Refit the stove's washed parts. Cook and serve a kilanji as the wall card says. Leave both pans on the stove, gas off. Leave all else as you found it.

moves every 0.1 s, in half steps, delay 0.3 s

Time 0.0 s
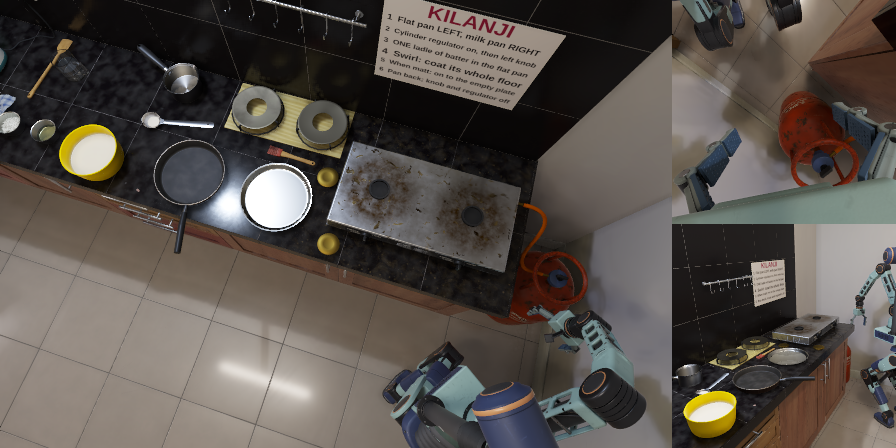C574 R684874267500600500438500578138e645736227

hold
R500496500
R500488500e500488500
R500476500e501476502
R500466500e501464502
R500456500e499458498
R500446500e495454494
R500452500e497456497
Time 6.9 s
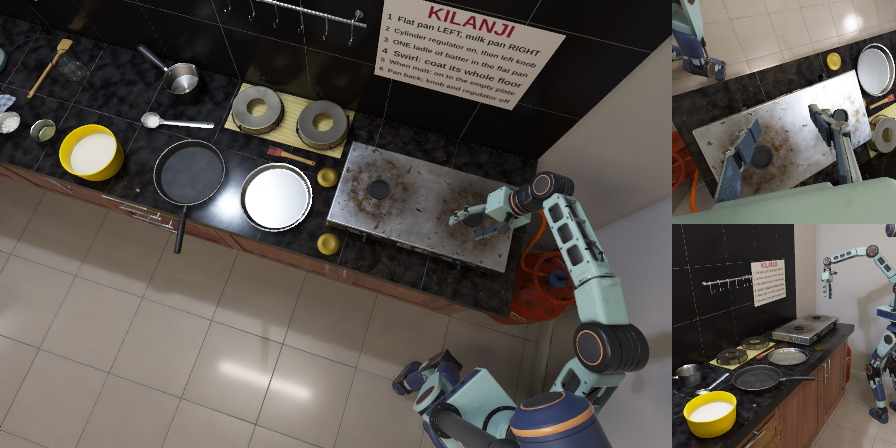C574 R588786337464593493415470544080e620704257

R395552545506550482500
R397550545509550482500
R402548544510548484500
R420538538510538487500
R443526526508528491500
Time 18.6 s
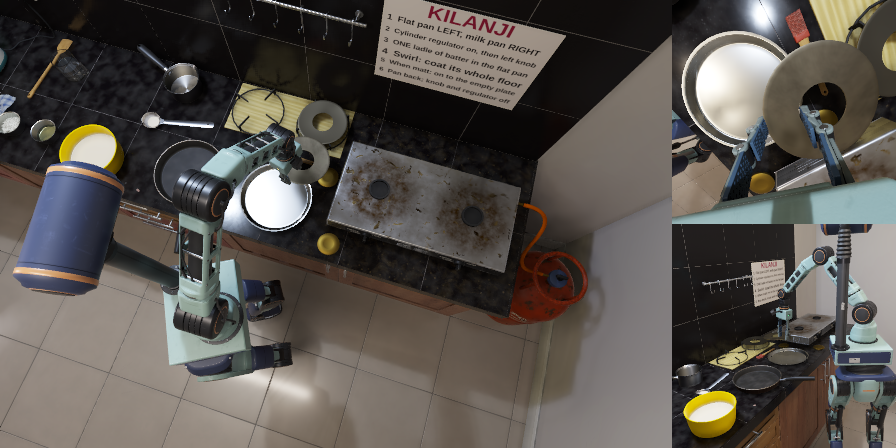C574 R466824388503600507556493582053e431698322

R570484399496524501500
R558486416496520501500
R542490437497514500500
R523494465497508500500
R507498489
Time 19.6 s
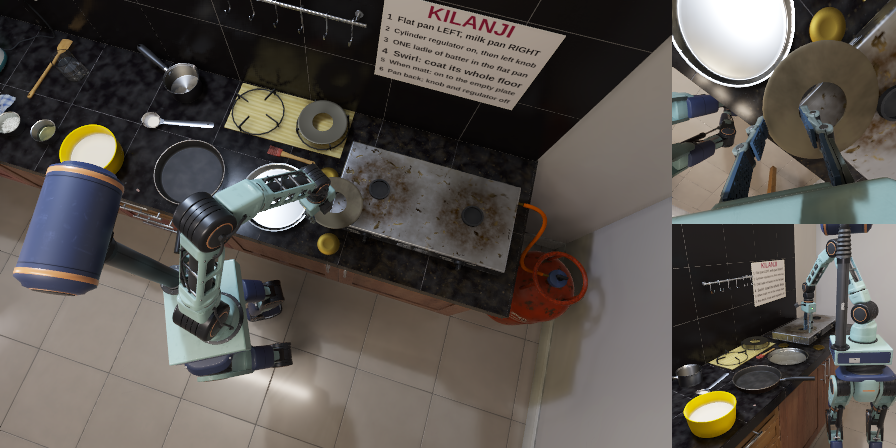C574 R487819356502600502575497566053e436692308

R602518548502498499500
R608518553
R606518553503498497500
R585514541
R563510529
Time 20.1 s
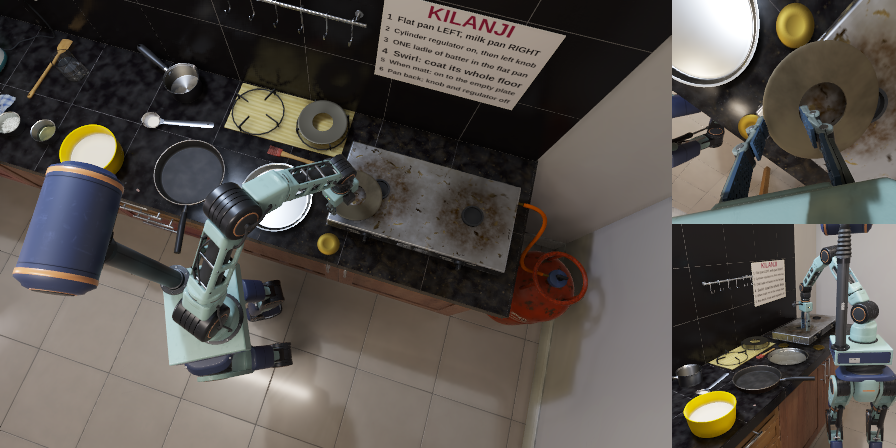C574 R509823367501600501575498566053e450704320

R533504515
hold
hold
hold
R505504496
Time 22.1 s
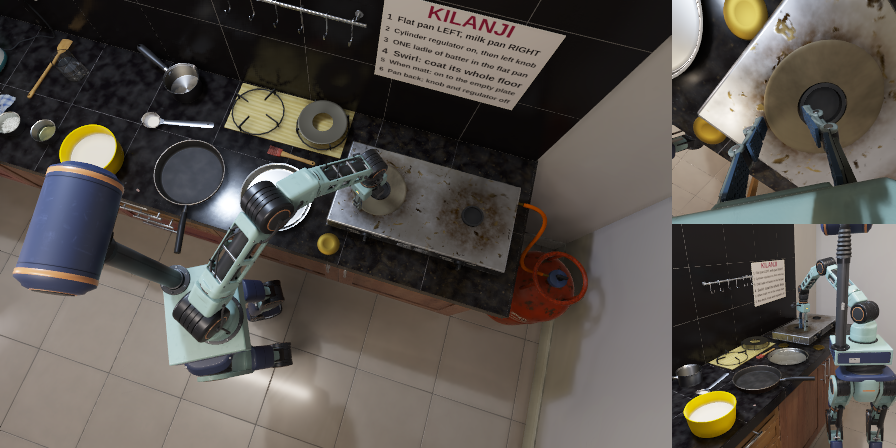C574 R525829372502600502574497567061e461716325

hold
hold
hold
hold
hold
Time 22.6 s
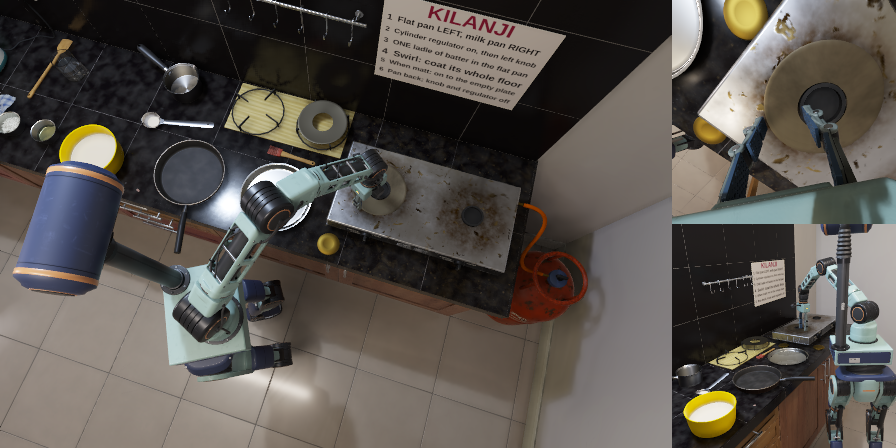C574 R525829372502600502574497567061e461716325

hold
hold
hold
R500480500
R497460497500502500540
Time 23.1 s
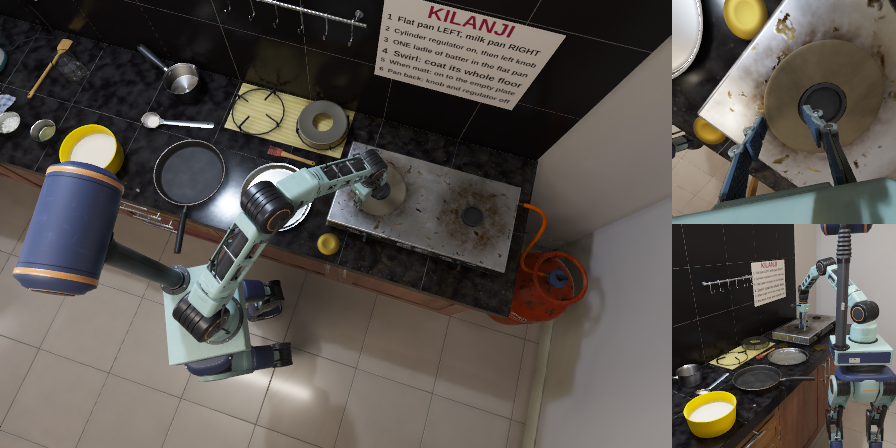C574 R525829372502600502574497567061e461716325

R482450481497516500500
R465458461492534499500
R446480438486556499500
R428506419483574501500
R420518408482582500500
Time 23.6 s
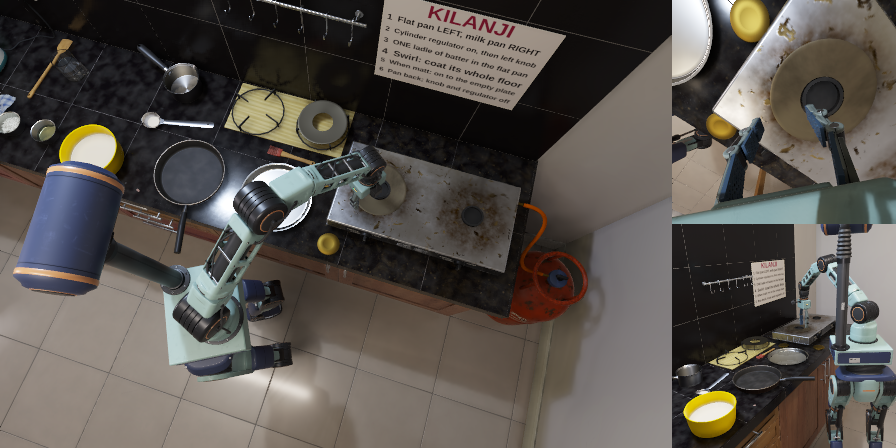C574 R521820367503600499582498557084e455709322

R420526408482580500500
R431550422483570501500
R446576438486558501500
R466580458490538500500
R478562477493520501500
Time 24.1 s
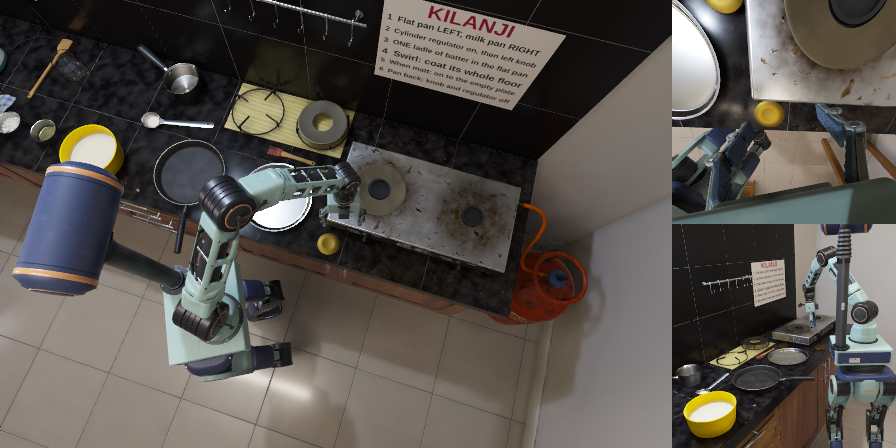C574 R501826345498599485600501491101e442702323

R490534490
R497512497500502500500
hold
R501500502500500500500
hold
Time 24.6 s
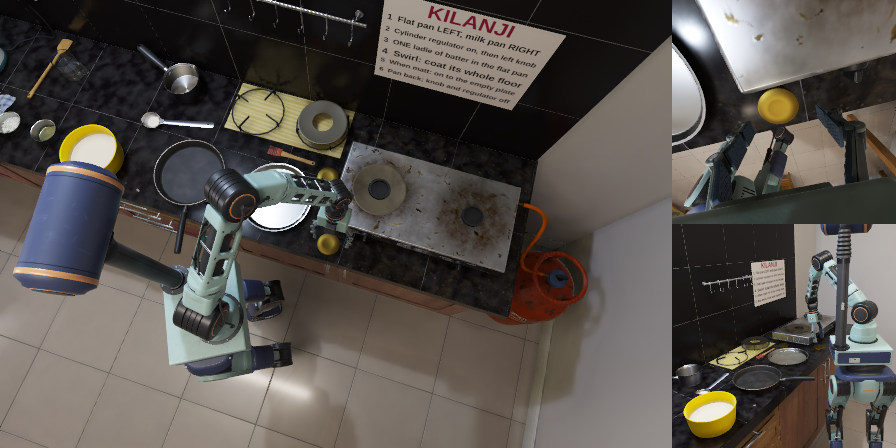C574 R496839339494598480596500471101e443708328

hold
R493518501
R487538500
R490544500
R496536501
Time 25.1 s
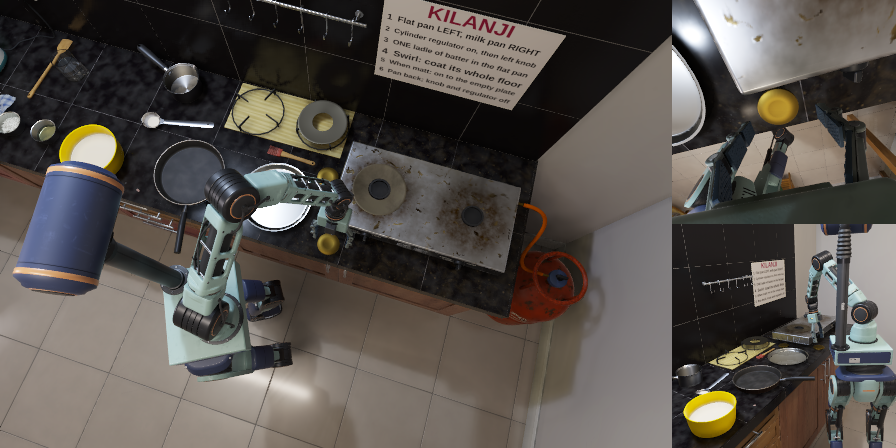C574 R496841339494598480596500471101e444708329

R497532500
R500530500
R500518500
hold
hold
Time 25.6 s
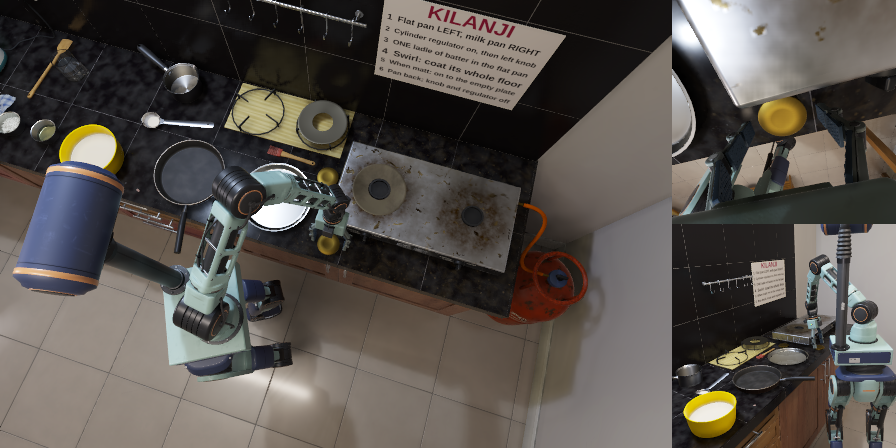C574 R494851339494598480596500471101e446714333

R500500500500500500470
hold
hold
hold
hold
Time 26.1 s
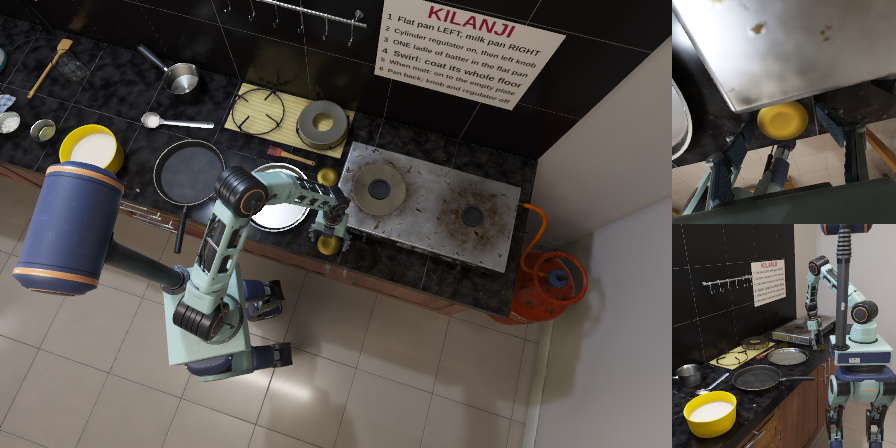C574 R494852339494598480596500471095e447714333

hold
hold
hold
R500468500500500500490
R500434500
R500400500
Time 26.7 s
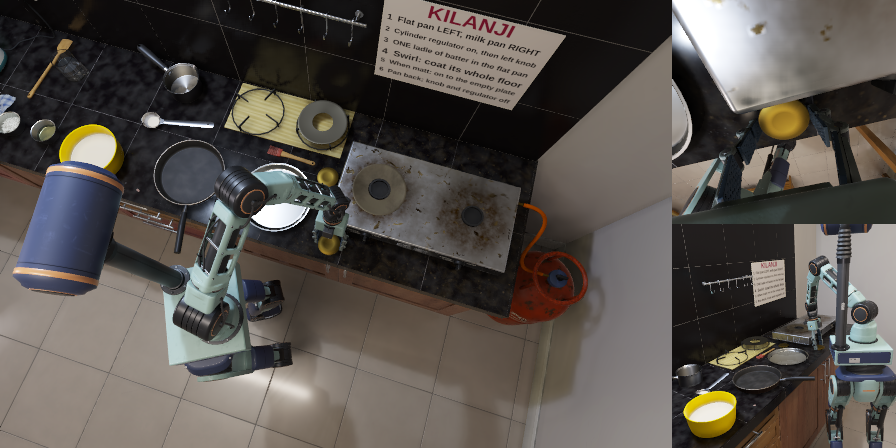C574 R494852339494598480596500471078e447714333

R501384502500496500500
R512392511500480503500
R522416521500460503500
R534454532500444503500
R536484538503436503500
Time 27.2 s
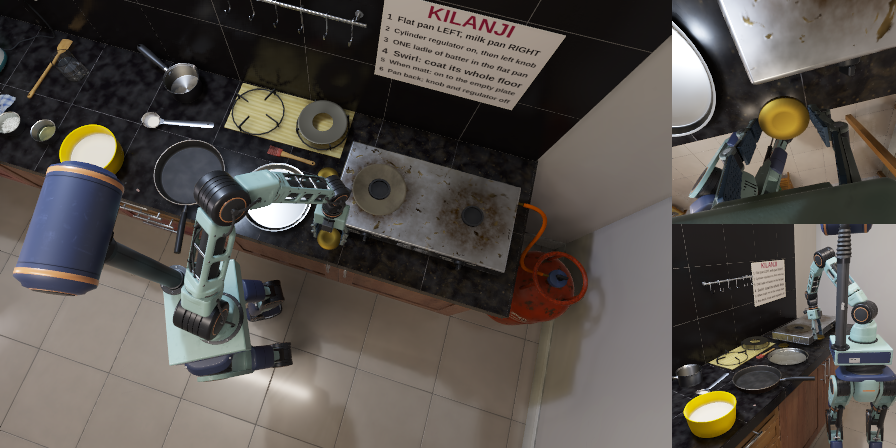C574 R495827340495598481597500477078e438701323

R537500539503432503500
R540500539504432502500
R537500539504432502500
R537500539503434503500
R537500539503434503500
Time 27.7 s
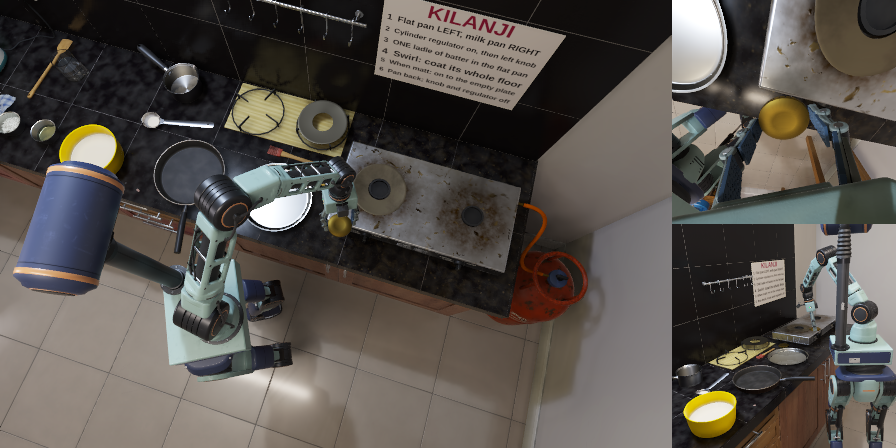C574 R505821350503598481593504536078e442702322

R537500539503434503500
R539498538504432502500
R537498539505432503500
R536500538504434505500
R537502539503434503500
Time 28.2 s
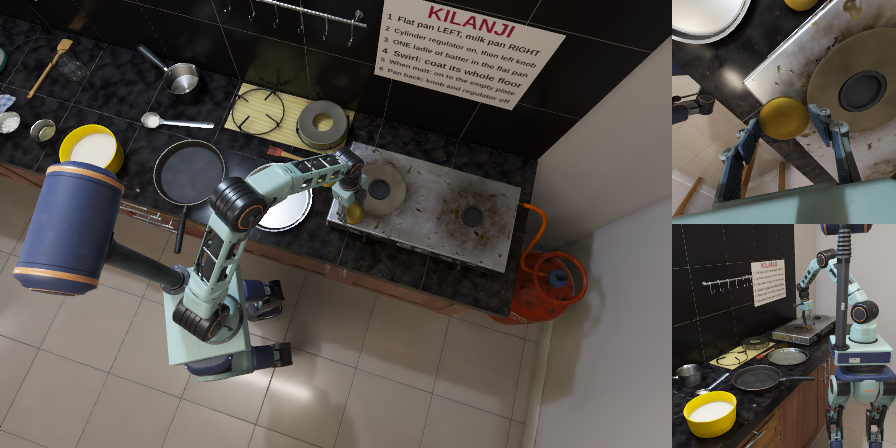C574 R515821360510599488554505584078e450705322

R540502539504432502500
R537504539504432502500
R537504539504432502500
R537506539503432503500
R536506538503434503500
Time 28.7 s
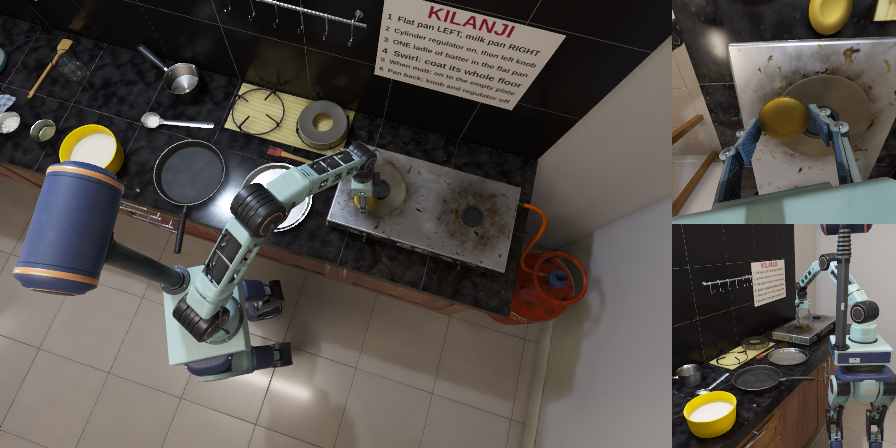C574 R526822371511599497493504600078e460711320

R534508535504438502500
R526506528504450502500
R519504520501464502500
R510500510500482500500
R503500503
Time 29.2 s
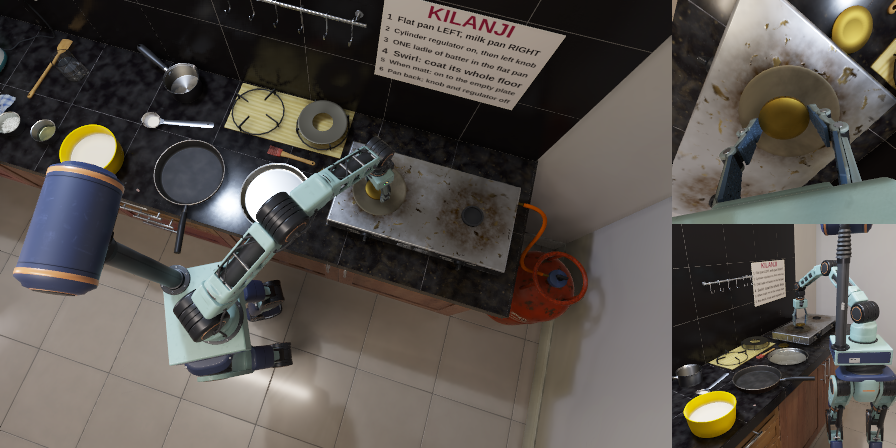C574 R535824380507600505440501580078e471721319

R498498501502500499500
hold
hold
R500508497
R502514496
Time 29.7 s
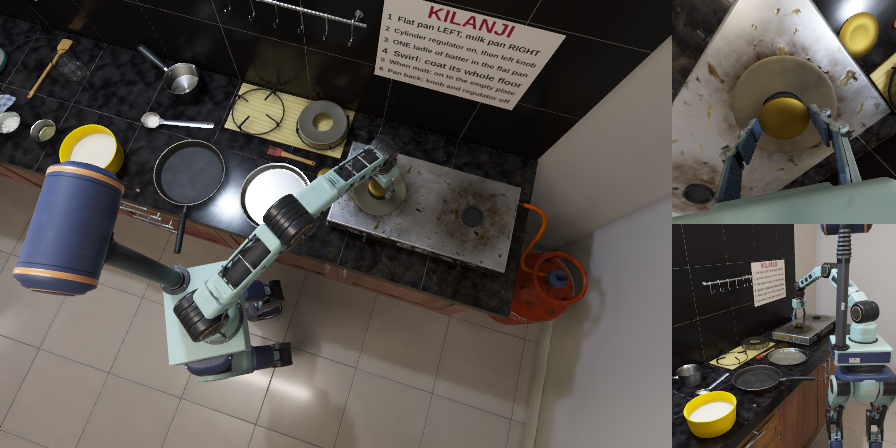C574 R536824382507600506433501574078e473723319

R503514497
R504508502
R503504503503500497500
R503504503506500495500
R500504500506500492500
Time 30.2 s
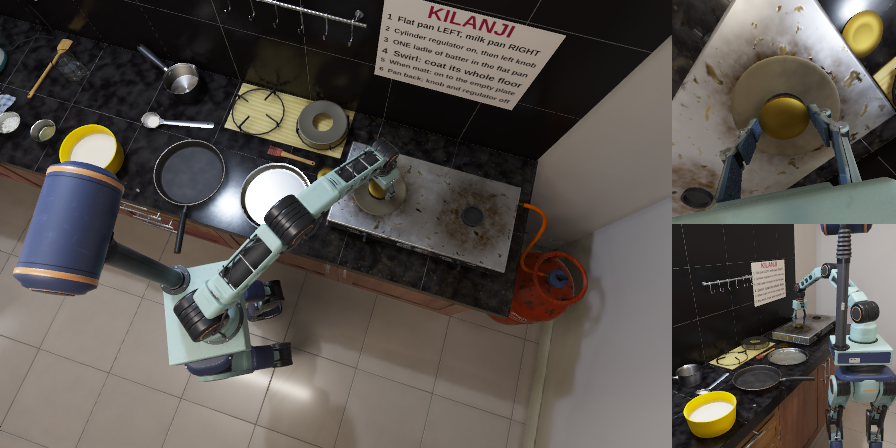C574 R536827381507600506433500575078e473724320

R499506498508500491500
R497504497508500491500
R497504497506500492500
R499502498
R499502498502500499518
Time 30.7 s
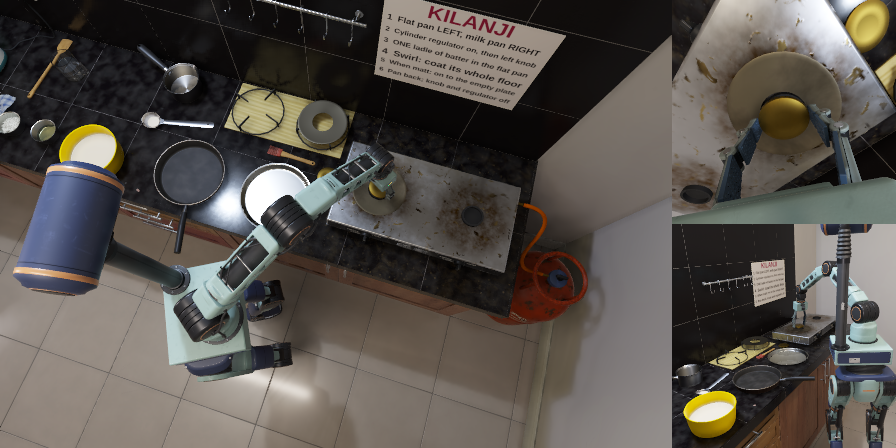C574 R536828382514598512433500574078e471719317

hold
hold
hold
hold
R500500500
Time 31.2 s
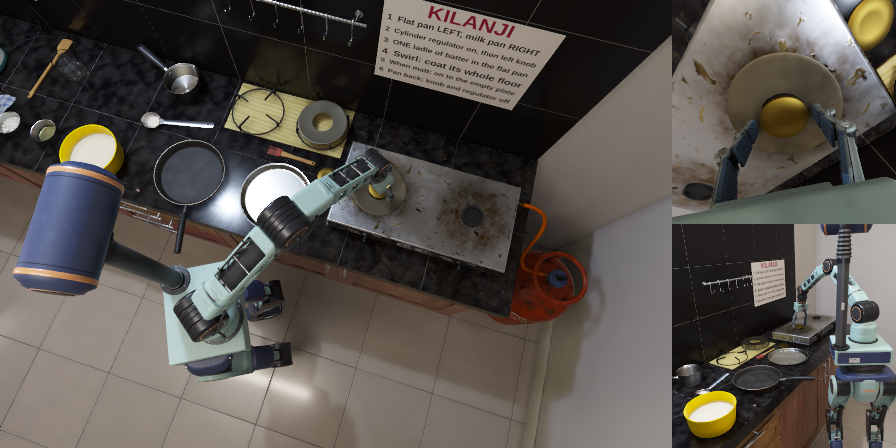C574 R536829381516598514433500574096e470717316

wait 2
R497472503
R486448511500500500488
R455452534502498499500
R423480558503496497500
R405502573505494496500
R403510574506494495500
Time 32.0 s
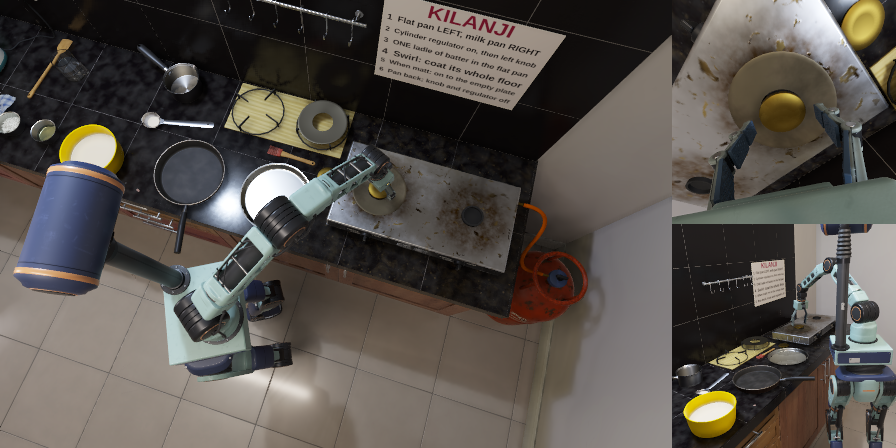C574 R534822383516598514433500574094e467713316

R405514573506494495500
R405512573506494495500
R402512576505494496500
R403514574505496496500
R404516576506496495500
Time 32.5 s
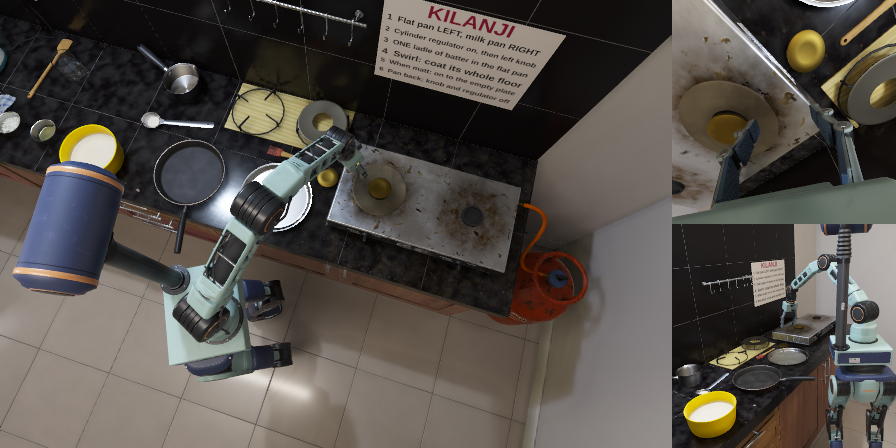C574 R509823403519596520429500571084e453710325

R406514575506494495500
R403514574505494496500
R403514574506494495500
R403514574506494495500
R403512574506494495500
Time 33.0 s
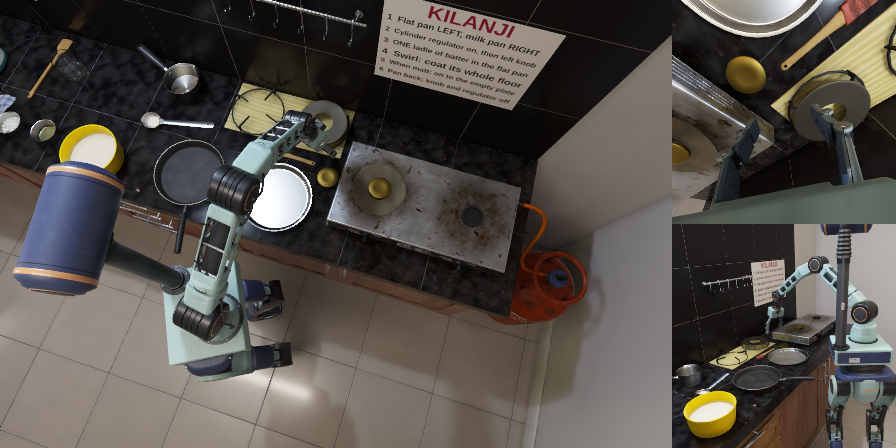C574 R483826423523594526426500567084e439714337

R405514573506494495500
R404514576506494495500
R406512575506496495500
R412512569506496495500
R426510555506496498500
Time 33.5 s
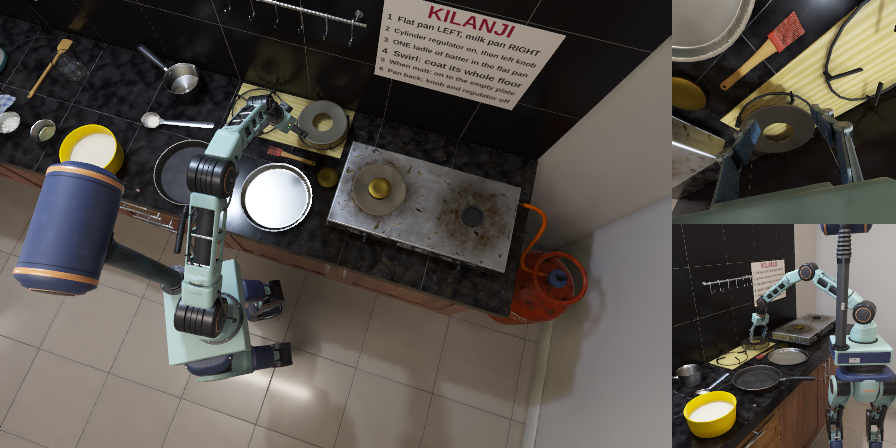C574 R456830444525591531422500563084e423724347

R449508539504496499500
R475504520
hold
hold
R500498500
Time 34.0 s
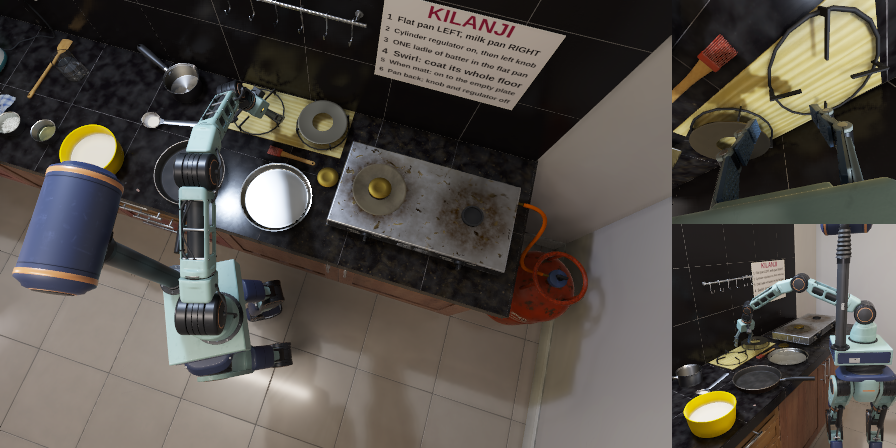C574 R437833459527589536420500560084e413734354

R498502501
R500520500
R502540496
R502544496
R500540497500498500500
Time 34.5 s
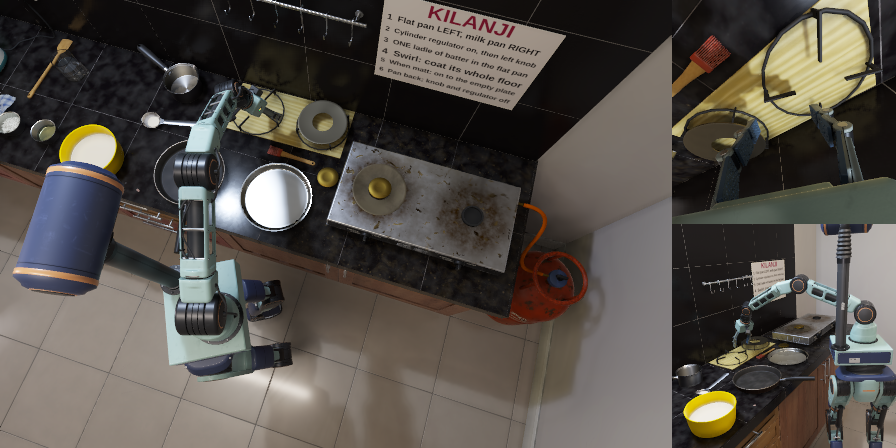C574 R437833459527589536420500560084e413735354

R499532498
R500528500
R500516500
R500506500
hold
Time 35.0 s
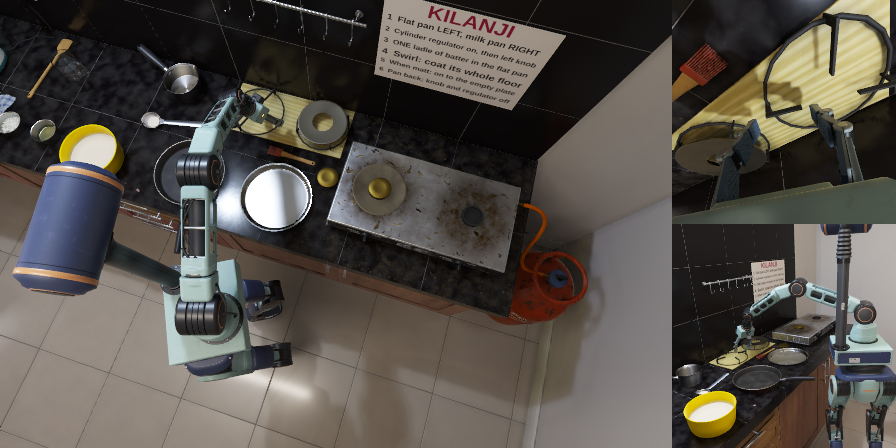C574 R437844459527589536420500559084e413740356

R500500500500500500460
R500500500500500500460
R500500500500500500460
R500500500500500500460
R500500500500500500460
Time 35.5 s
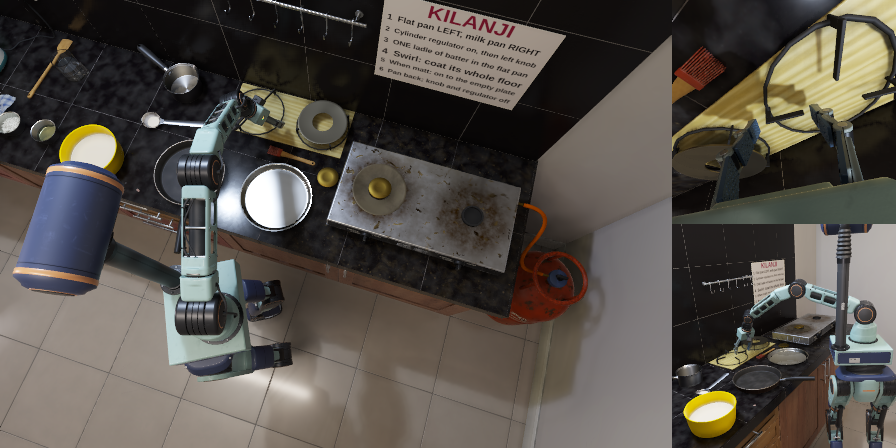C574 R437845459527589536420500559078e413740356

R500500500500500500490
R500500500500500500490
R500500500500500500490
hold
hold
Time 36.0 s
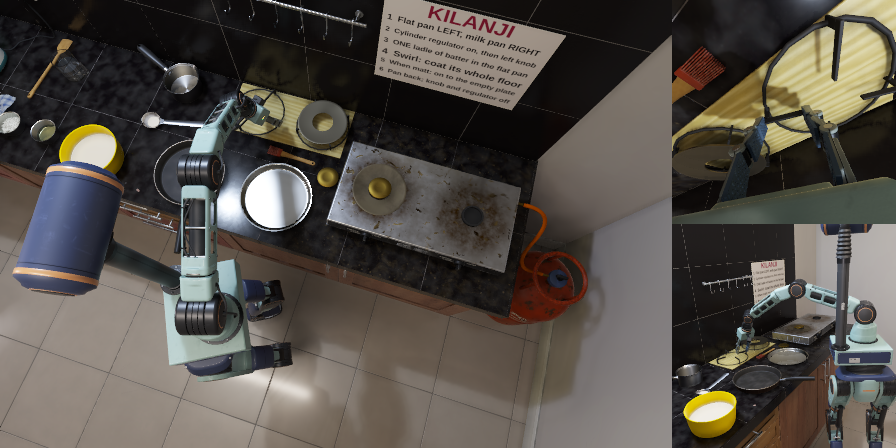C574 R437845459527589536420500559060e413740356

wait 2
R503470497
R507440489500502500500
R522420464500506500500
R541426433500510500500
R557440412501514502500
R565456400501516502500
R568468397498516501500
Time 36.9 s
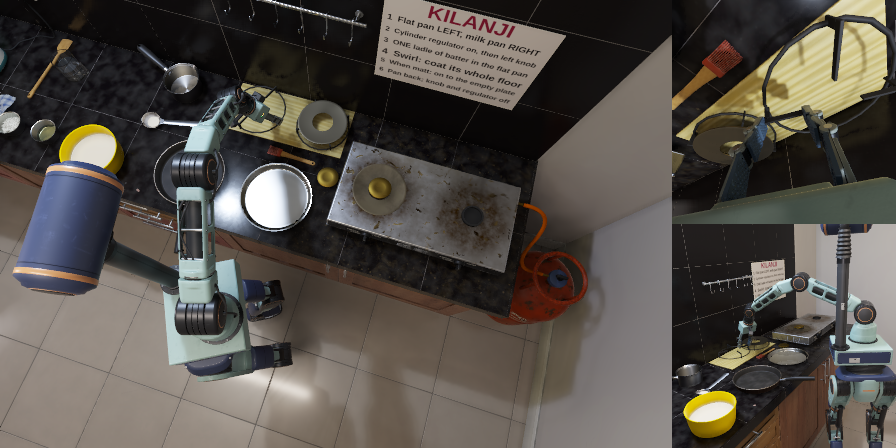C574 R442831451529589535422500562060e413726349

R570470396497518500500
R568470397500518500500
R567470396500516500500
R567470396498516501500
R567472396498518501500
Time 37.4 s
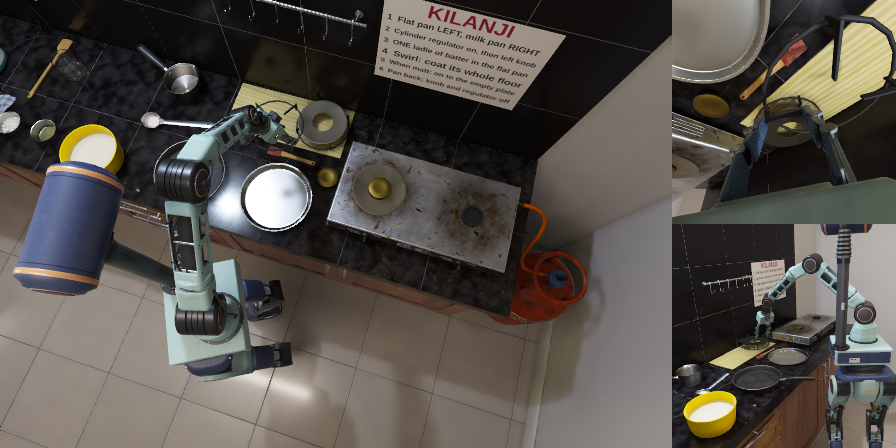C574 R460822423533589531432499573060e416706334

R566472397498518501500
R568470397500516500500
R567472399500516500500
R563474404500516500500
R549478424500512500500
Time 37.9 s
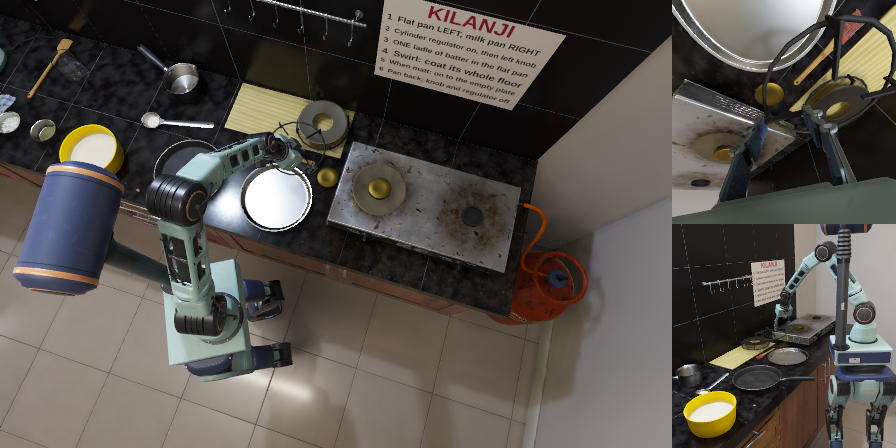C574 R478814395537589526444499583060e421694317

R537484444498510501500
R518492472
R506496492
R498498501502500499500
hold
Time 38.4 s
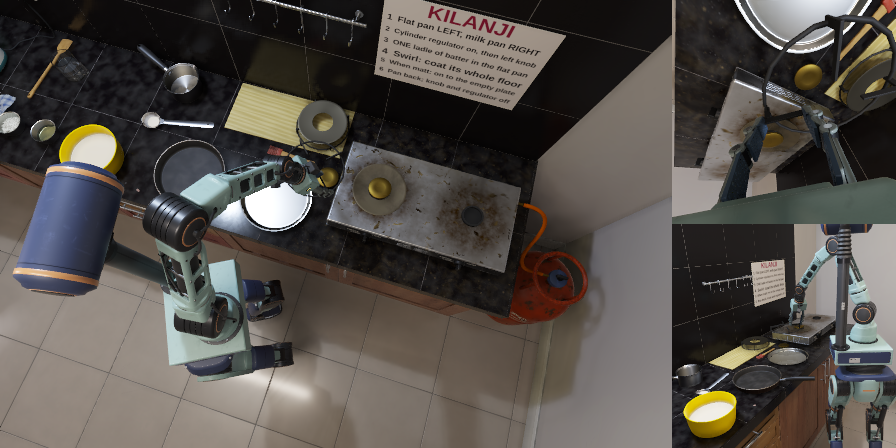C574 R490809376539590521453500588060e424688307

hold
hold
B506497500
B518492500
B531486500
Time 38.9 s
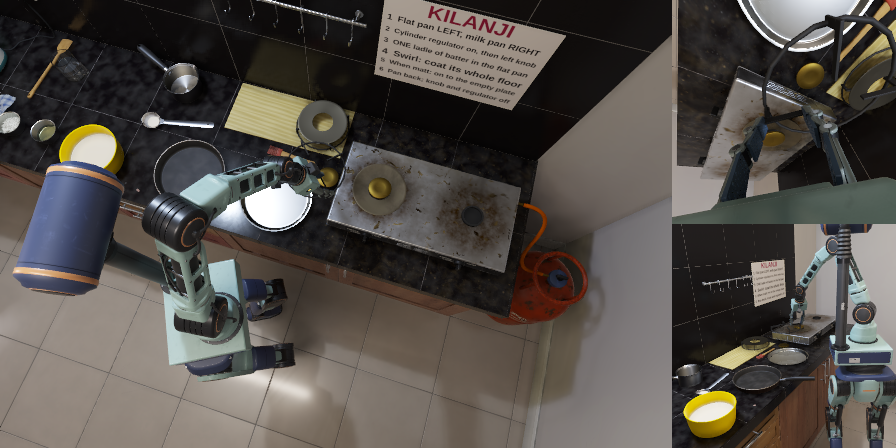C574 R489809377539589521452500588060e423688307

B542481500
B550478500
B555476500
B557475500
B554476500
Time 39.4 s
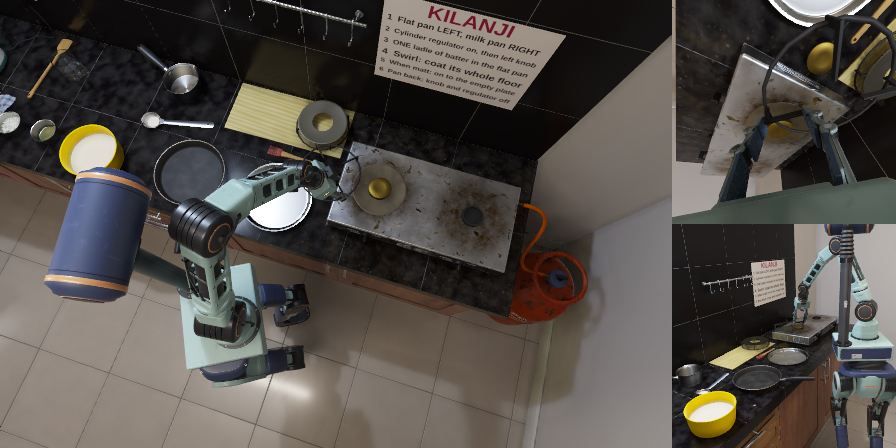C574 R508809373540589521453500588060e442688303

B549478500
B542481500
B533485500
B521491500
hold
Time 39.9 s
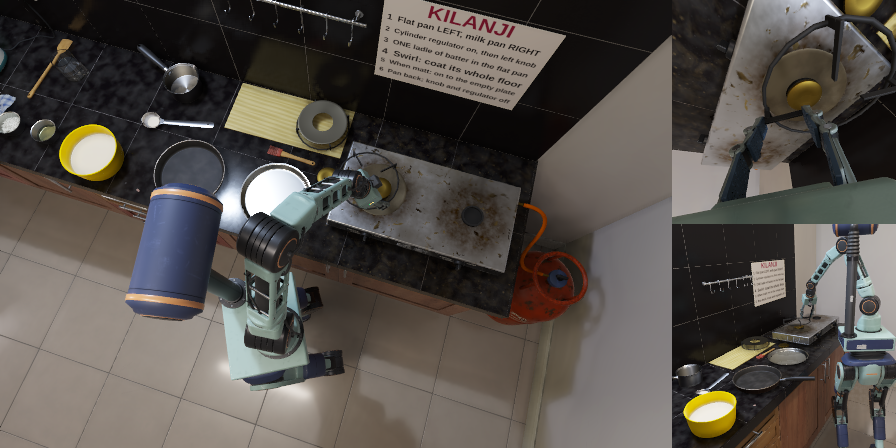C574 R539809366539589521453500588060e472688297

hold
hold
hold
hold
hold
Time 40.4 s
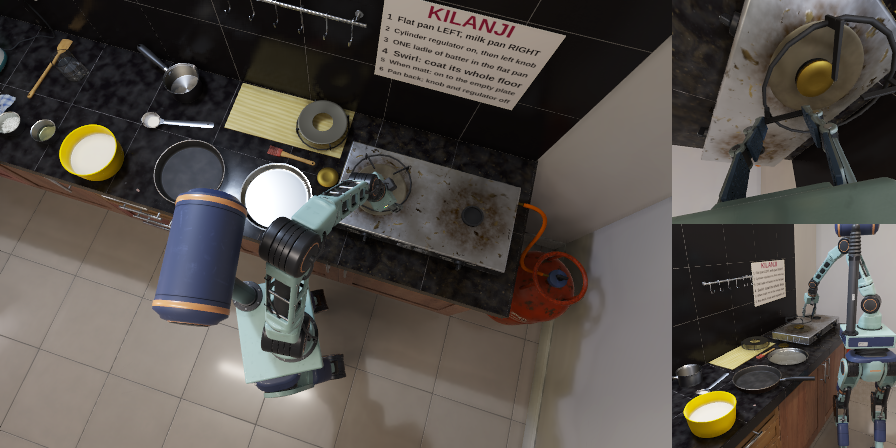C574 R544809365540589521452500588060e478688296

hold
R501514502
R504528505502502499500
R505536506
R502534506503500497500
R504534505
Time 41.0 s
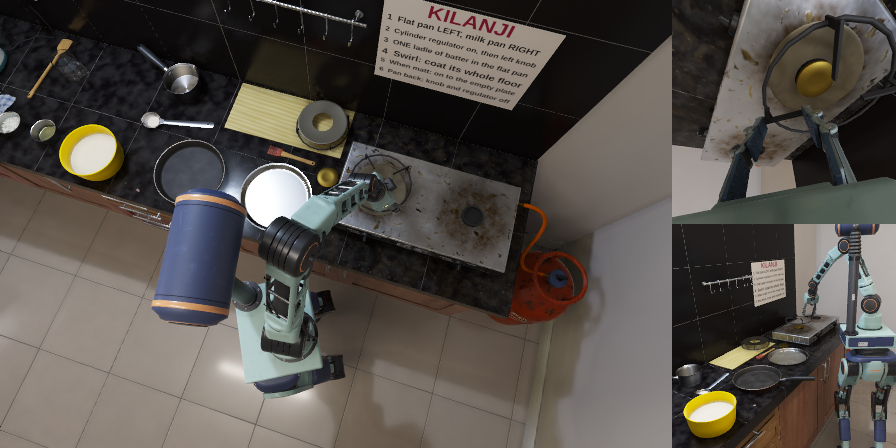C574 R544811365540589521453500588060e478690298

R504532505503502500500
R503526503
R500518500
R499512498502500499500
R500512500
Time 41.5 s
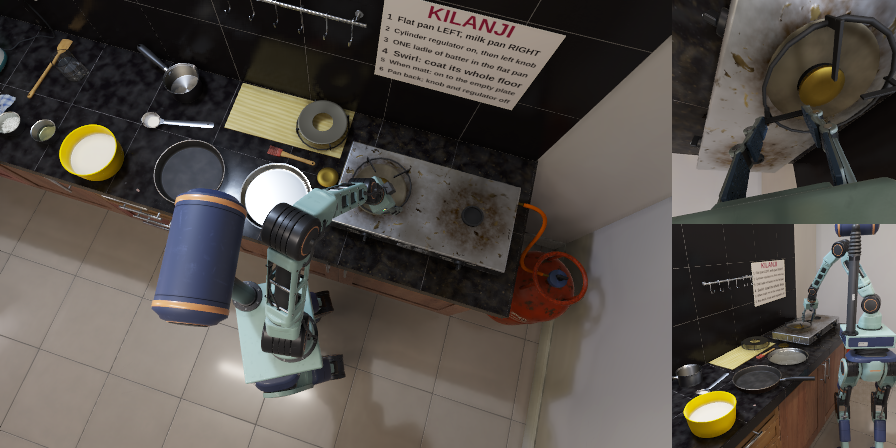C574 R546821367541588522454499589060e478694306

hold
R500502500500500500516
hold
hold
hold
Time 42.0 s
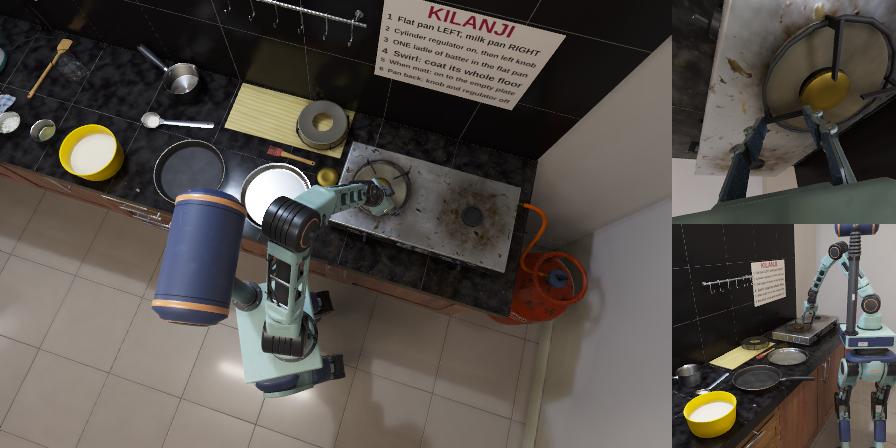C574 R546824367542588522454500589060e477696309

hold
hold
R503500500500500500460
R504500502500500500460
R504500502500500500460
R503500500500500500460
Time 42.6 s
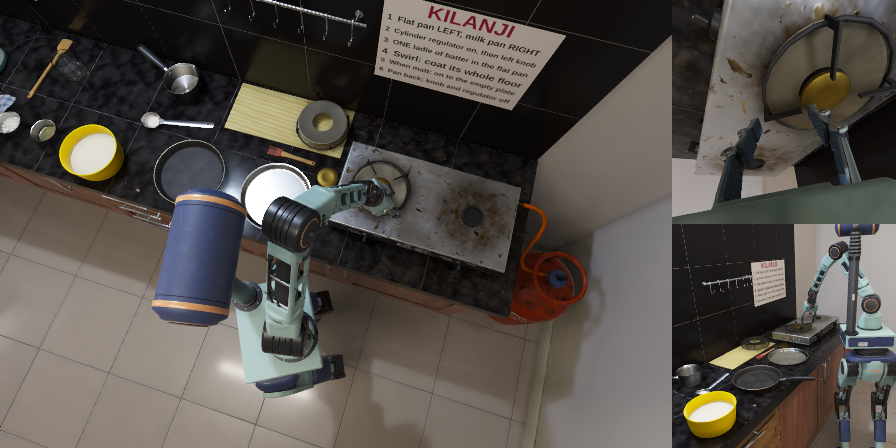C574 R546824367542588522454500589076e477696309

R502500499500500500490
R500500500500500500490
R500500500500500500490
hold
hold
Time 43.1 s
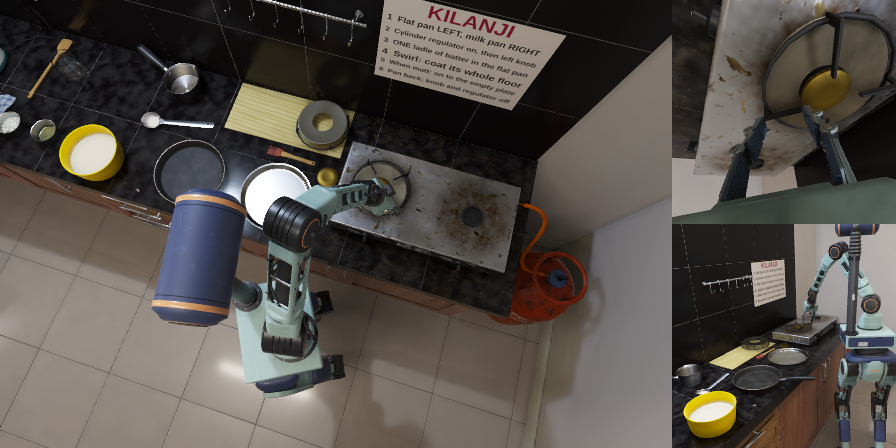C574 R546824367542588522454500589060e478696309

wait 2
R499500498
R495500497
R493500495
R492500496500500497500
R494500499502500496500
R497502500502500496500
R498502501502500496500
hold
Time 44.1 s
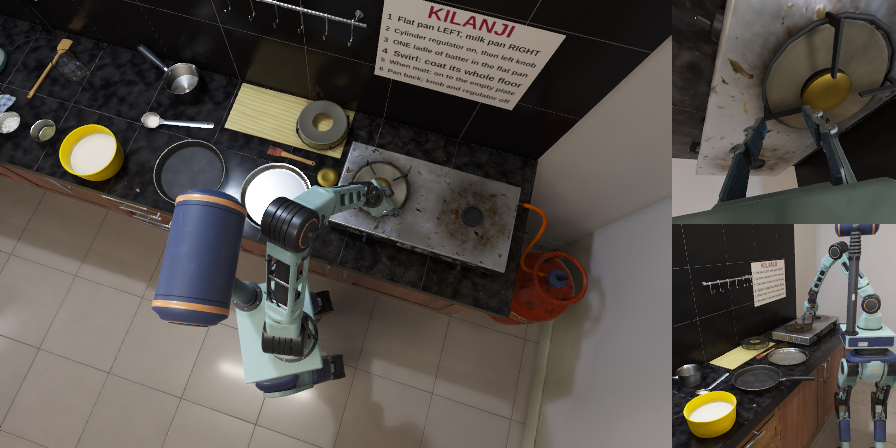C574 R545824366543588522454500589060e475696309

R497502503
hold
R498502504
hold
hold
